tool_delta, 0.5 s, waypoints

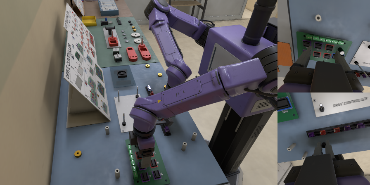R 157 628 624, 0 100 0, -22 0 98, 15. L 30 630 421, 0 100 1, -22 -1 98, 78. Base. Camera 696, 2 64 77, 100 -3 0

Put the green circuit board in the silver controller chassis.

R661644465499500500485 L500500500500500500500 B500500500
